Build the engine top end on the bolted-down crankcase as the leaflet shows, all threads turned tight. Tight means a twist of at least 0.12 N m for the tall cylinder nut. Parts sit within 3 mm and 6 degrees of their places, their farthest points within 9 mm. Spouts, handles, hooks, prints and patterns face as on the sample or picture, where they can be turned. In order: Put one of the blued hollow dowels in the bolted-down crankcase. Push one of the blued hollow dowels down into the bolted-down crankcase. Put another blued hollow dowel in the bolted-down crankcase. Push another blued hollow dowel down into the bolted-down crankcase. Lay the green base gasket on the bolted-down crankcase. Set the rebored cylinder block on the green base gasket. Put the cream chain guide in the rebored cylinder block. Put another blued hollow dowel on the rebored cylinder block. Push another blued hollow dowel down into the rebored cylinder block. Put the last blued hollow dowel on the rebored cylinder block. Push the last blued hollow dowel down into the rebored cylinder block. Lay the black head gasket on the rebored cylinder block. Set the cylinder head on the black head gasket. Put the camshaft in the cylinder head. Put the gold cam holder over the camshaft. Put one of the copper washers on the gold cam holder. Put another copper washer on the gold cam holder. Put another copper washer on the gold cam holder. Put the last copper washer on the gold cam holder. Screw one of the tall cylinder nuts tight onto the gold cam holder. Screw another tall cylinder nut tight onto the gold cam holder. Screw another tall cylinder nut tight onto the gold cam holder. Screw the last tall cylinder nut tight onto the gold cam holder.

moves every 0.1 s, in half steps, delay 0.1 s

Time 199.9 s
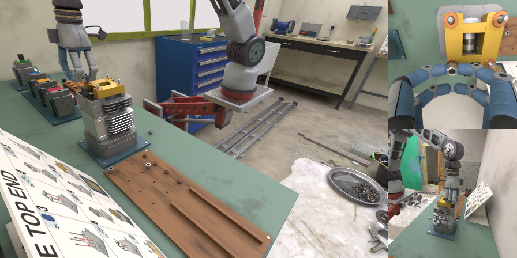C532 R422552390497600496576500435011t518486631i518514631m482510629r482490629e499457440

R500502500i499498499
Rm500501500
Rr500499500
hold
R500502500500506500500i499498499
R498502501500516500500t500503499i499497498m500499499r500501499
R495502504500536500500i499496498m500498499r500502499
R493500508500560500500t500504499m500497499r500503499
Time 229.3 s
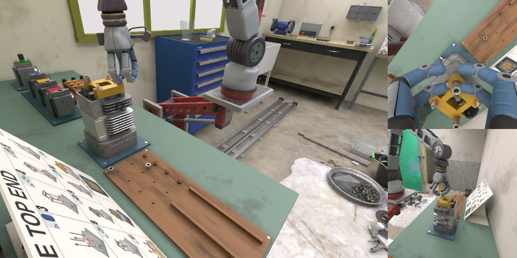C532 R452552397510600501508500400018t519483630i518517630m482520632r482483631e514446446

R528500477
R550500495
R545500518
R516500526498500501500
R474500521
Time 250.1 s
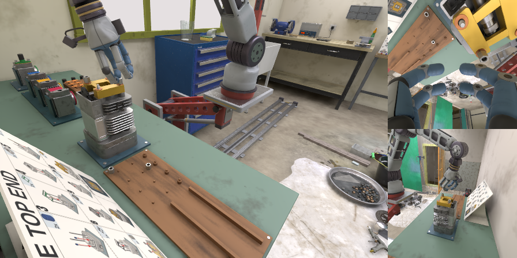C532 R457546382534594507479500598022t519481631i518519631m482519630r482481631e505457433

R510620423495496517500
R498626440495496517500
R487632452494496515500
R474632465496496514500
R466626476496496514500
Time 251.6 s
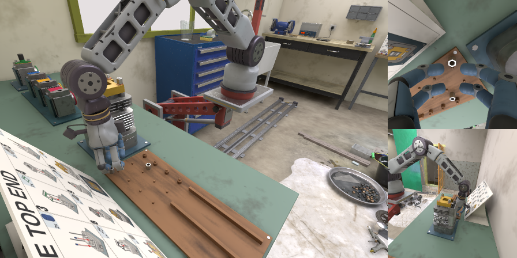C532 R451601358513599504475500597023t519481631i518520631m482519630r482480631e496483412

R503532500
R503524500t500502500i500498500m500498500r500502500
R503514500498500504500t500505500i500495500m500495500r500505500
R502506499498500510500r500505500
Rt500504500i500495500m500495500r500505500
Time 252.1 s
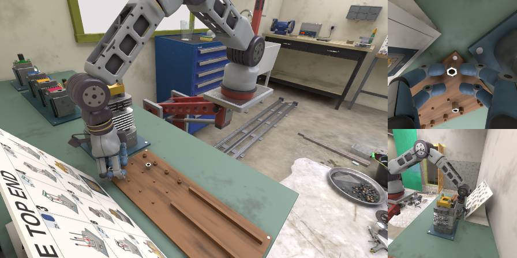C532 R452609359513599503482500598020t519482631i518518631m482518630r482482631e494486410

R500500500t500499500i500499500m500499500r500501500
Rt500504496i500491495m500491495r500509495
Rt500511492i500482488m500482489r500518488
Rt500516489i500476483m500477484r500524483
Rt499513493i500480488m500486491r500515491
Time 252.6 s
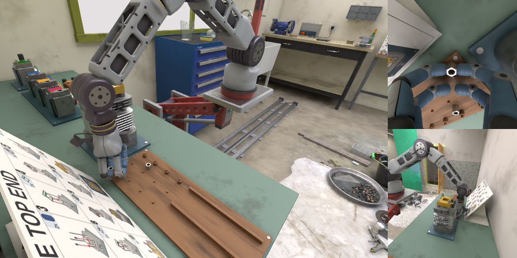C532 R452609358509600502482500598010t519486629i518512629m482507626r482492627e496485410

Rt499512494i500482490m500489494r500512494
R500494500t499510496i500485493m500493497r500508497
R500482500t500507496i500489494m500496499r500504498
R500460500500494500500t500505497i500492496m500498500r500501500
R500438500498482501500t500503498i500494497m500501501r500499501
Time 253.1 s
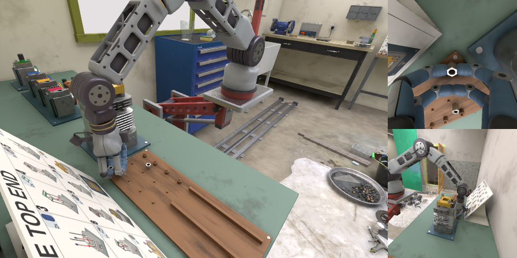C532 R452607358509600502482500598010t518487630i518513630m482506626r482495627e496484411

R500412500498464501500t500502499i500496498m500502502r500498501
R501388502497444503500t500501499i500497498m500503501r500497501
R500372503497426503500i500498499m500503502
R498368510497414503500t500501499m500503501r500497501
R494374518497408503500t500501500i500499500
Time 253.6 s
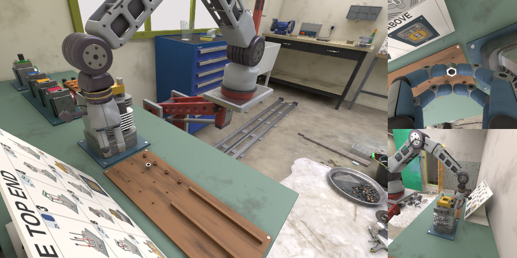C532 R452588358507600502454501589011t518486630i518513630m482508628r482492628e502471416

R491378530497406503500m500502501
R484390544500404503500r500499501
R478402559501402502500i499497498
R472418577501402502500t500503499i499496498m500499500r500501500
R466436595503404503500
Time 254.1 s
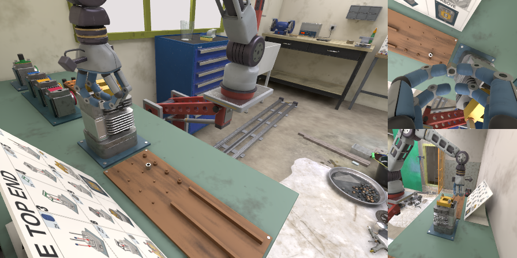C532 R449555367502600504402501521012t518485631i518514631m482511630r482489629e509457428

R460456607504406502500i499496499
R455476616506408501500i499497499
R452490619506416501500i499497499
R454502612504428502500t500502499i499497499r500499501
R462506593504448502500i499498499m500501500
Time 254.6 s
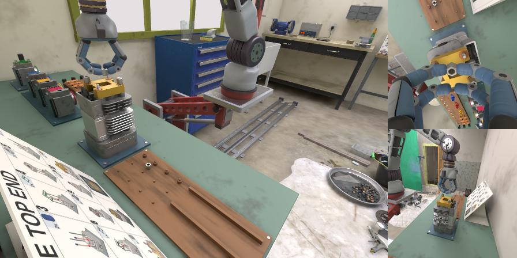C532 R439545394497600505417500445011t518486631i518513631m482510630r482490629e511448443

R473508565503468500500i499498499
R485504535503484500500t500501499i499498499
hold
hold
R500500500r500499500
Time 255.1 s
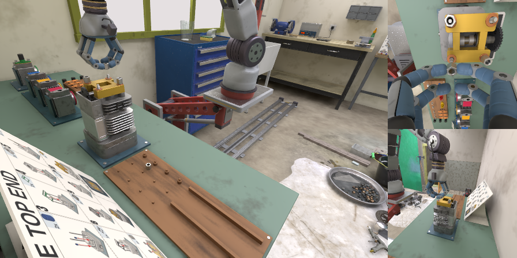C532 R433546408495600505435501424012t518486631i518514631m482511630r482489630e511446450

hold
R500502500
R500508500497500497500t501502499i499497498m500499500r500501499
R500516500495500497500i499496498r500502499
R500520500495500497500t500503499i499496498m500498500
R502520499495500497500i499496499
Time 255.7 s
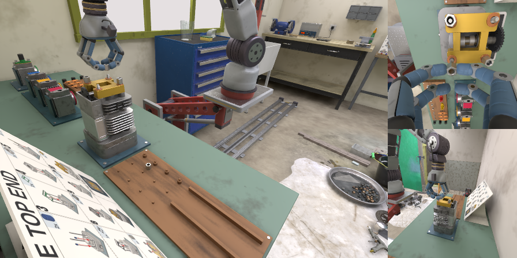C532 R433548409496600504435501424012t519486631i518513630m482511630r482489630e510447450

R500518500i499496499
R500514500t500502499i499497499m500501500
R500512500i499497498r500499500
R500508500
Rt500501499i499498499r500499501
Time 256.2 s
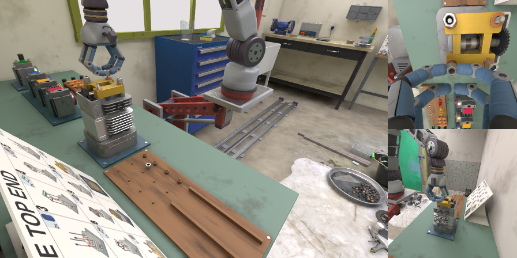C532 R433552408498600502435500424011t518486631i518513631m482510630r482490629e508448450

R500502500r500499501
Rm500501501
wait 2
R501500502500510500500t500502499i499498499m500500499
R503502503500526500500i499498499
R507502505500550500500i499498499
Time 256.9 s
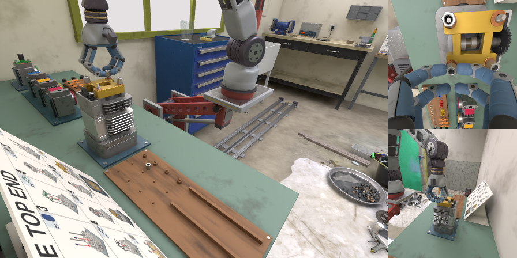C532 R433552409498600502431500427012t518485631i518513630m482511630r482489630e508448450

R508502507500570500500t500503499i499497499m500499500r500501499
R511500507500580500500i499496499m500498500r500502499
R511500504500580500500t500504499i499495498m500497499r500503498
R510500502500564500500i499495498
R506500501503542500500t500502499i499497499m500499500r500501500
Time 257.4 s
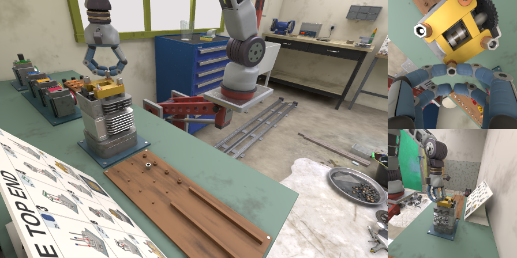C532 R435553410499600503402500479011t518486631i518513630m482509629r482491629e509447450

R503498497507520499500t500501500i500499500m500501501r500499501
R502496493510508500500t500499500i500501500m500502501r500498501
R503496485508502501500
R504498476504500499500t500499499m500502500r500498500
R509500482t500498499i500501499m500503500r500497500
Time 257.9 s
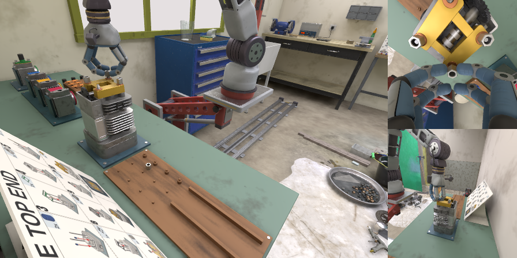C532 R436552409500600508400500493013t518485631i518514631m482510630r482490629e509448448

R512502498t500497500i500503500m500506500r500494500
R510500528t500498500m500506501r500494501
R499500550
R484500544
R473502514i500496498
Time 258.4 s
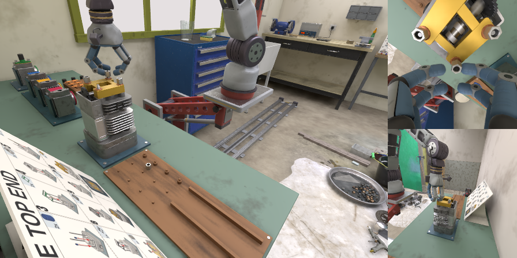C532 R437552413501600509400501493021t518483630i518519631m482516630r482484630e510447449

R479502474i500498499
R497500451i500499500
R517500458
R526500484t500503499
R520498528
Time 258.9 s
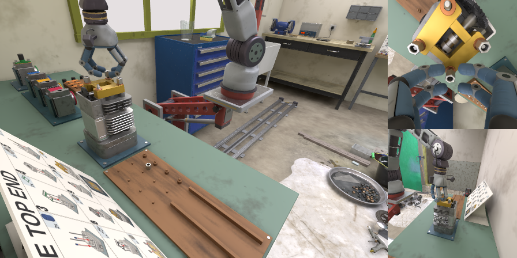C532 R435552407501600509400501492019t518482631i518517630m482516630r482484630e508449447

R503500549
R484500544500500500500
R473502514
R479500474
R495500450
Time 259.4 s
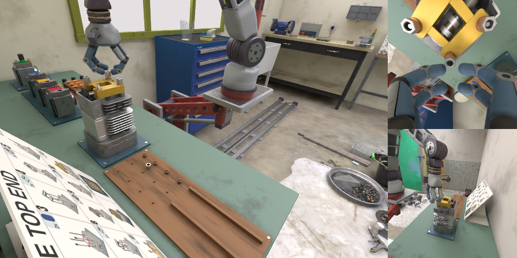C532 R434552413500600509400501493018t518483630i518517631m482516630r482483630e509447450

R518500455t500501500
R526502484t500503499
R523500528
R505500550
R484500544
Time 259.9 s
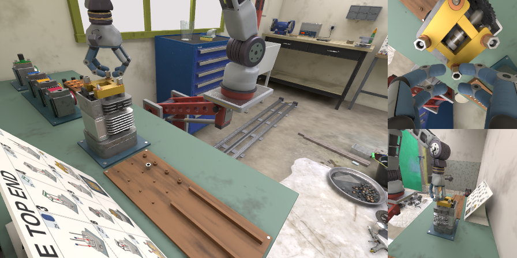C532 R438552410500600509400501492021t518483631i518520632m482517630r482483630e510447448

R473502514
R479500471
R495500450
R516500456
R527500486
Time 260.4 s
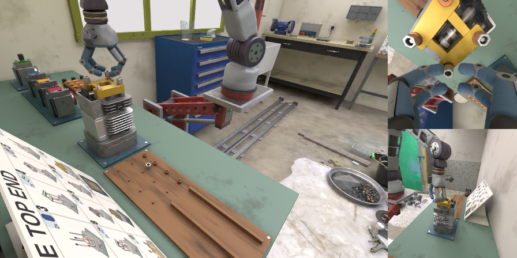C532 R435552409500600509400501492020t518481632i518517631m482517630r482483630e507449448

R523500528
R505500550
R484502544
R474500516
R477500472
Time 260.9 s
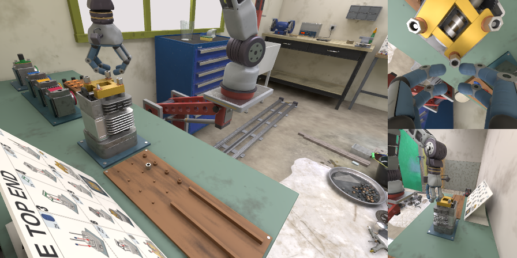C532 R436552414500600509400501492018t518483631i518518631m482517630r482483630e510447450

R495500450
R516502456
R526500484
R520500528
R505500550
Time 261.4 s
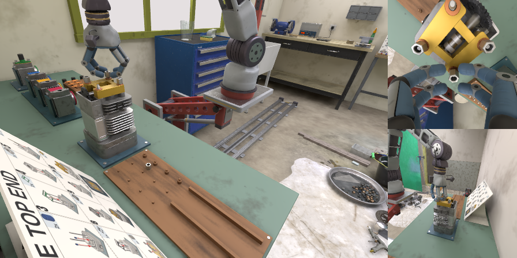C532 R437552407500600509400501492018t518483631i518517631m482517630r482483630e509448447

R484502544
R476500515
R479500474
R495500450
R516502456
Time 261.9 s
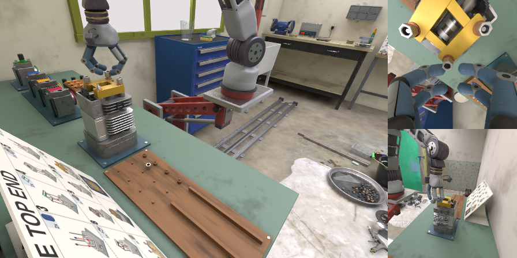C532 R434552411501600509400501492020t518481631i518517631m482517630r482483630e508448449

R526502484
R520500528
R505500550
R484500544
R474500516
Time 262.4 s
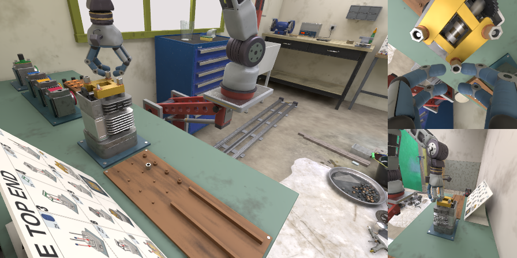C532 R437552411500600509400501492020t518483631i518520632m482517630r482483630e510447449

R477500472
R495500450
R518502455
R526500484
R521500526
